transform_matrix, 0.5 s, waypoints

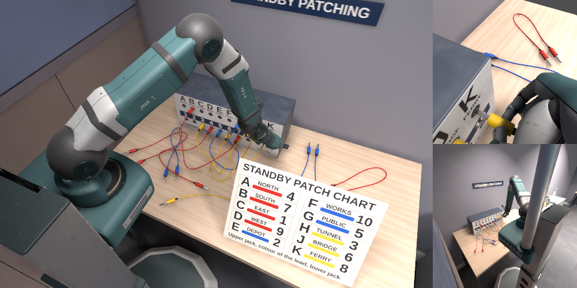R 567 -267 132, 47 38 -80, 4 -91 -41, 3, tips 20 33 106, 18 57 108, 6 46 62. Base. Camera -149 -433 963, 58 30 -76, 42 -91 -5
matrix: 0.879 0.044 0.474 0.567 -0.158 -0.913 0.377 -0.267 0.449 -0.407 -0.795 0.132; gripper: 0.003; thumb: 0.020 0.033 0.106; index: 0.018 0.057 0.108; middle: 0.006 0.046 0.062
base: 0.000 0.000 0.000

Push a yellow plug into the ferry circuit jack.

matrix: 0.868 0.035 0.496 0.575 -0.175 -0.912 0.371 -0.267 0.465 -0.409 -0.785 0.132; gripper: 0.000; thumb: 0.020 0.043 0.102; index: 0.021 0.045 0.100
